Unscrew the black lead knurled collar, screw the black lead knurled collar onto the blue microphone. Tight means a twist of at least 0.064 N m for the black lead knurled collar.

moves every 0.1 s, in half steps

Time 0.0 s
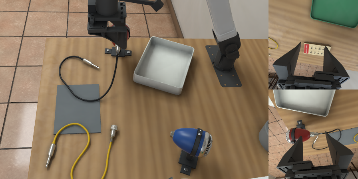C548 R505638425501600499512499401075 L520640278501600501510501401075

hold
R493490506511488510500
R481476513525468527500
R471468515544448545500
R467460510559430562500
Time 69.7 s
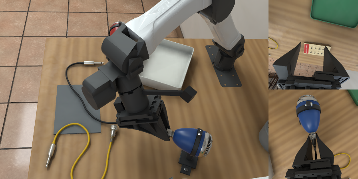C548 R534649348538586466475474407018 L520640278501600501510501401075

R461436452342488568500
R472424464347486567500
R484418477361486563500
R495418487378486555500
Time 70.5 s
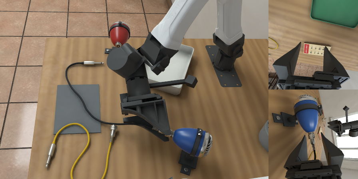C548 R534645347518521404502402479048 L520640278501600501510501401075

R509520504501498494500
R509526502528500487500
R515532511556502476500
R522536521583502467500
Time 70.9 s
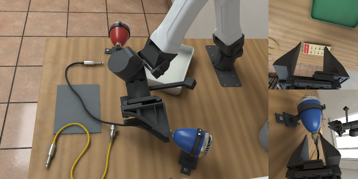C548 R535647347520523405498403476030 L520640278501600501510501401075

R529538536606500461500
R538550552627502454500
R545542565644500448500
R547530573653498444494
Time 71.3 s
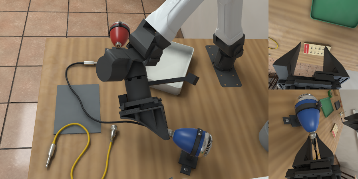C548 R535647347523552418488418445018 L520640278501600501510501401075

R544518571652500442500
R538506563643500446500
R522504538610502461500
R505504511570502476500
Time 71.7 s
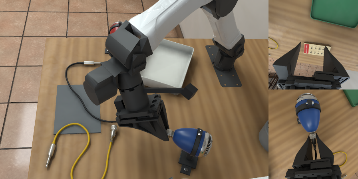C548 R535649348536584459476466409018 L520640278501600501510501401075

R501502504
R498500500
R498500499508502498500
hold
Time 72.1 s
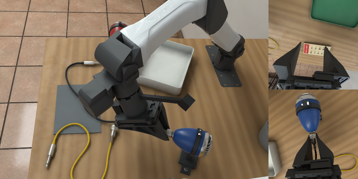C548 R535650349542588479474489404018 L520640278501600501510501401075

hold
R477488473455500519530
R459476450411496539500
R457460443367490555500
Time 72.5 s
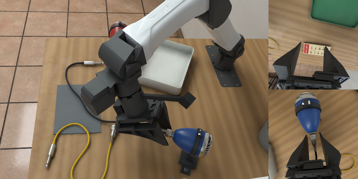C548 R535651349539586468474477406048 L520640278501600501510501401075

R455436443342486568500
R457418451336486571500
R468412461344486569500
R484416475361484561500
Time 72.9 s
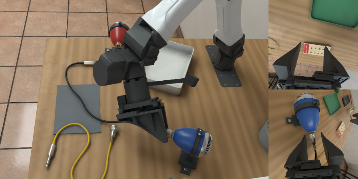C548 R533648347522557421486422439048 L520640278501600501510501401075

R497426486380484554500
R505438495399486543500
R511452501420490534500
R510472506445492520500
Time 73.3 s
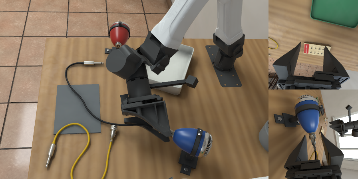C548 R534645347518524405501403476048 L520640278501600501510501401075

R508498506472496505466
R507518504501498494500
R507526502528502487500
R517532512554500478500
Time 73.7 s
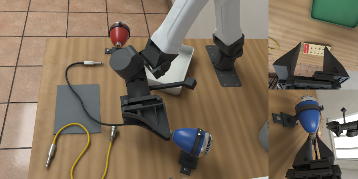C548 R535645347519518404501402482018 L520640278501600501510501401075

R525542525584502467500
R530548538609504459494
R537550551628502452500
R543544564646502448500
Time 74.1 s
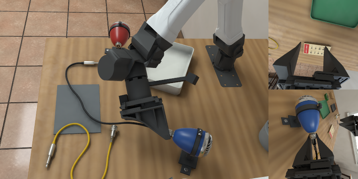C548 R535647347523551417488417445018 L520640278501600501510501401075

R547532573655500443500
R544518571655500443500
R539506565646502448500
R522504540610502461500
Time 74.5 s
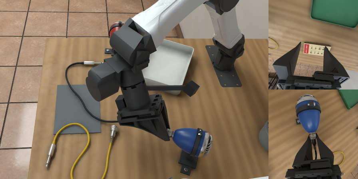C548 R535649348534582453477459412018 L520640278501600501510501401075

R504502509563502480530
R483492480495500505500
R462478454431496529500
R461466450384492547500
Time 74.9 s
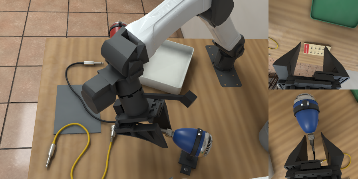C548 R535651347538586465475473407048 L520640278501600501510501401075

R462440454352488561500
R461418460342488568500
R467408467346486569500
R482414476361484563500
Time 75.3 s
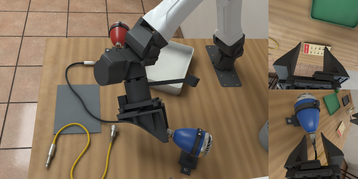C548 R533648346521557421486421440048 L520640278501600501510501401075

R495424487380484554500
R505442497401486543500
R509456504421490532500
R510474506447492519500
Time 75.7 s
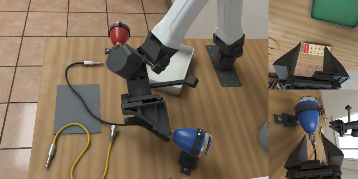C548 R534645347518524404501403476048 L520640278501600501510501401075

R510500506472496505466
R509518502502498493500
R509524502528500487500
R515532511554500478500
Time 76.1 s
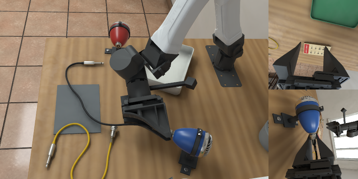C548 R536645347520518404501402481019 L520640278501600501510501401075

R523540525584502467500
R528548536609504459494
R535550549628504452500
R540544562646502449500
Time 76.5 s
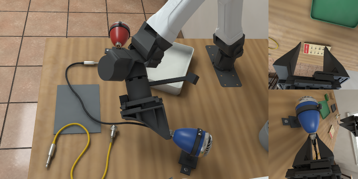C548 R535647347524551418488417445018 L520640278501600501510501401075

R547532573655500445500
R542518572655500443500
R536506563644502448500
R520502540610502462500
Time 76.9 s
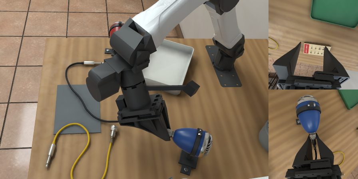C548 R535649348536584459476466409018 L520640278501600501510501401075

R504502516570502476500
R500500508540502488500
R499498504
R499498502
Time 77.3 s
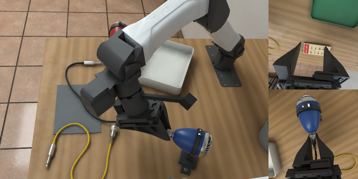C548 R536649349542588478474488404018 L520640278501600501510501401075

hold
hold
R475488475457498519530
R455476451412496536500
R451460444369490555500
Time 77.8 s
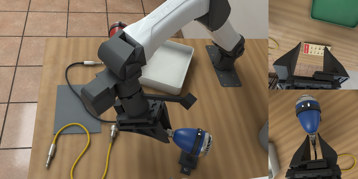C548 R535649349541588476474486405029 L520640278501600501510501401075

R453436444344486567500
R457418453336486571500
R471412464344486569500
R484418475361484561500
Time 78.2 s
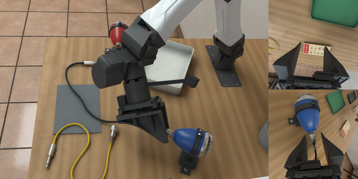C548 R533648347523563425484427434048 L520640278501600501510501401075

R497426488379484553500
R505440495399486543500
R509454504420488534500
R510474506445492520500
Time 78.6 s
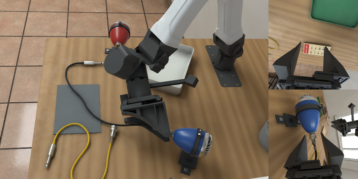C548 R534645347518527405499404472048 L520640278501600501510501401075

R508500506471496507466
R507518504501500494500
R509526502528502487500
R515530511556502478500
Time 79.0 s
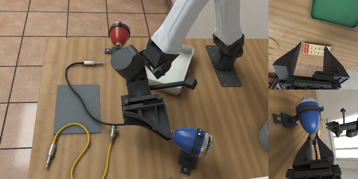C548 R535645347519518403502402482019 L520640278501600501510501401075

R523542525584502467500
R528548538609504459500
R535552551628502452494
R543544564644502448500
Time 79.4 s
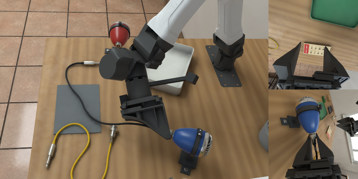C548 R536646347523546414490413451018 L520640278501600501510501401075

R545532573655500445500
R542518572655500443500
R535508566646502448500
R518504541612502462500
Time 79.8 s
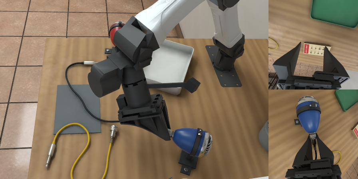C548 R535648348534581453477459412018 L520640278501600501510501401075

R499502511565502480530
R478492479496500507500
R459480450430496532500
R458466448384492549500
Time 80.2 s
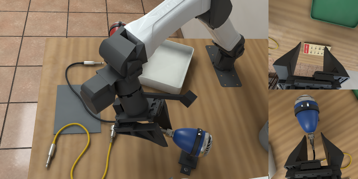C548 R534649347538587469475477406048 L520640278501600501510501401075

R459442452352488561500
R459420461342488568500
R469410466346486567500
R482414478361484561500
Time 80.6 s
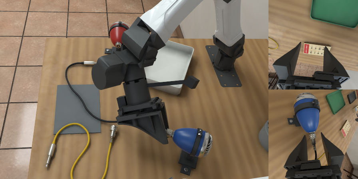C548 R533649347525567430481433428048 L520640278501600501510501401075

R495424489380484554500
R503440497401486543500
R509454504422490534500
R510472506445494520500
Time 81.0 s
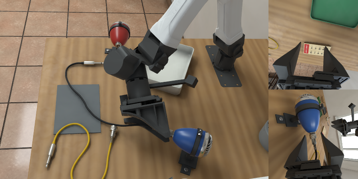C548 R534646347518531407497405468048 L520640278501600501510501401075

R509498504470496505466
R509518502501498494500
R508526500528500487500
R515530509554500478500
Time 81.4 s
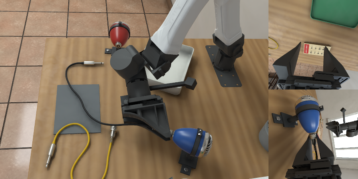C548 R535645347520518404501402482018 L520640278501600501510501401075

R522542523583502469500
R529548536610504461500
R537550549629502454494
R542542562646502449500
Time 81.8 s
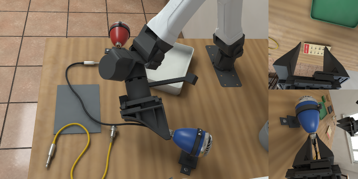C548 R535646347524545414489413451018 L520640278501600501510501401075

R544530571655500445500
R542516572653500444500
R536506561644500448500
R520504538610502461500
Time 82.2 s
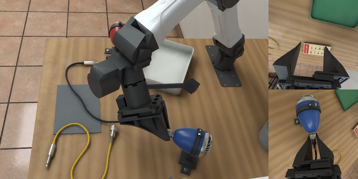C548 R535649348534582454477460411018 L520640278501600501510501401075

R506502515570502476500
R501500506538504488500
hold
hold
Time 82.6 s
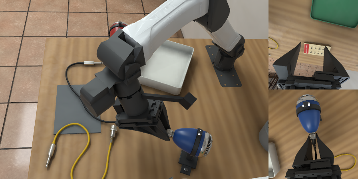C548 R536649349542588477475487404018 L520640278501600501510501401075

R498500500506502499500
R495498497500502500530
R478490477463500515500
R460478454417496533500
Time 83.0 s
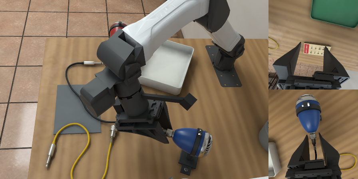C548 R535649349541588478474488404036 L520640278501600501510501401075

R458462448377490551500
R455436449345488565500
R458416455336486571500
R468410463342486570500
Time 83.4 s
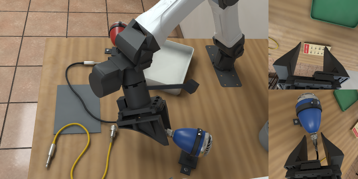C548 R534649348527572437479441422048 L520640278501600501510501401075

R483416473361484563500
R494426485378484555500
R505438495399486543500
R508452500418488535500
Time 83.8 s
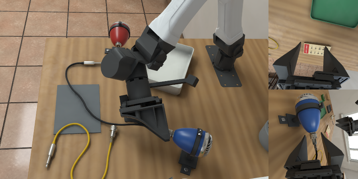C548 R534647347519539410494409459048 L520640278501600501510501401075

R509472504444492522500
R507498504469496508466
R507518504499498494500
R507526502523502486500
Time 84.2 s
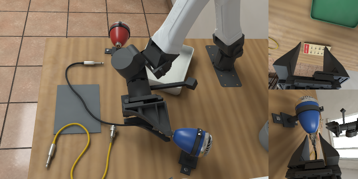C548 R535645347518518403502402482024 L520640278501600501510501401075

R513530511552500477500
R522540523581502468500
R528548536608504461500
R535552549627502454494
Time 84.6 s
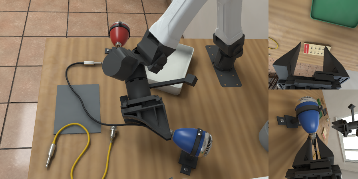C548 R536646347523534409493407463018 L520640278501600501510501401075

R540546562644502450500
R545534573656500447500
R545522573655500445500
R540510569648500447500
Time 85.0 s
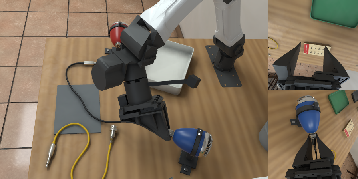C548 R535648347530574440480444420018 L520640278501600501510501401075

R523506544616502459500
R504504516570502476530
R482496484503500503500
R460484456437496528500
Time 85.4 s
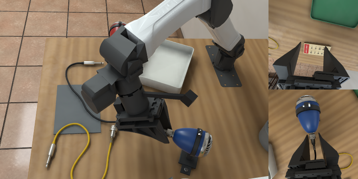C548 R535649348540587472475481405044 L520640278501600501510501401075

R459470450390492546500
R459444452354488561500
R461418458342488568500
R469406466344488569500
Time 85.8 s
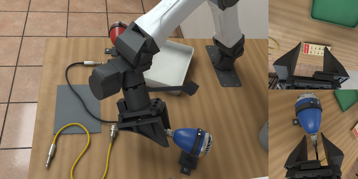C548 R534650347528573437479441422048 L520640278501600501510501401075

R484412475359484564500
R497422486378484555500
R505438495399486543500
R509454502419488532500
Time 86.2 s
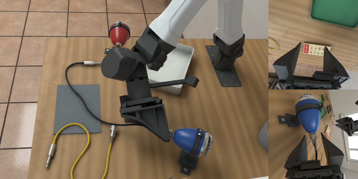C548 R534647346518535408496407464048 L520640278501600501510501401075

R507472504443492520500
R505498505468496506466
R507518504499498494500
R507524502524502488500
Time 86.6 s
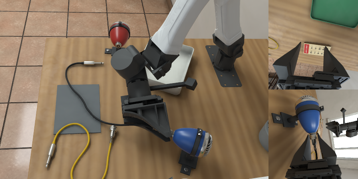C548 R535645347519517403502402483018 L520640278501600501510501401075

R513532511552502479500
R522540523581502470500
R528548536608502461494
R535552549627502454500
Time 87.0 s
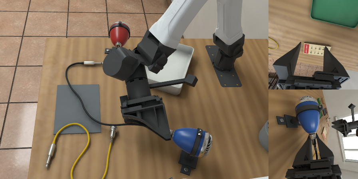C548 R536646346522535409494407463018 L520640278501600501510501401075

R542544562644502448500
R547532573655500445500
R545520573655500443500
R538508569647500445500
